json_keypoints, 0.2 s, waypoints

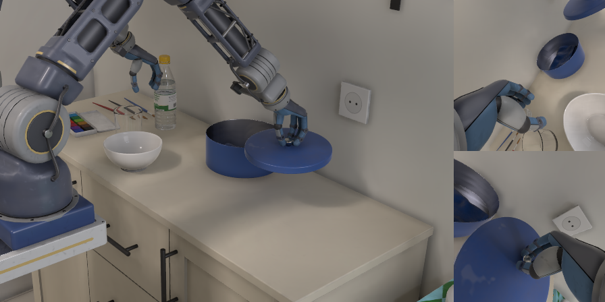R 796 -194 148, 0 0 -100, 100 -6 0, 10, tips 13 27 104, 17 48 105, 3 51 106, -11 44 102. L 683 205 193, 0 0 -100, -99 16 0, 38, tips 12 -14 104, 18 -64 105, 3 -64 106, -10 -65 102. Camera -267 -1200 757, 60 69 -40, 76 -65 2
{"right": {"points": [795.6, -193.8, 268.4, 781.1, -193.1, 148.3, 811.0, -194.8, 148.4], "thumb": [13.1, 26.8, 104.1], "index": [17.4, 48.2, 104.8], "middle": [2.9, 50.5, 105.6], "ring": [-10.8, 44.1, 101.6]}, "left": {"points": [683.3, 204.6, 313.5, 654.6, 209.2, 193.5, 711.4, 199.8, 193.4], "thumb": [12.3, -14.0, 104.4], "index": [17.5, -64.2, 105.2], "middle": [3.4, -64.1, 105.6], "ring": [-10.4, -64.7, 102.4]}}

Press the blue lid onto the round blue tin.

{"right": {"points": [807.8, -144.5, 267.4, 798.1, -144.6, 147.3, 818.1, -144.9, 147.4], "thumb": [13.1, 39.6, 100.2], "index": [16.8, 42.1, 102.7], "middle": [3.7, 43.4, 102.6], "ring": [-10.8, 44.0, 101.7]}, "left": {"points": [683.2, 204.8, 313.5, 654.4, 209.4, 193.6, 711.4, 200.0, 193.4], "thumb": [12.5, -13.5, 104.7], "middle": [3.4, -64.1, 105.7]}}
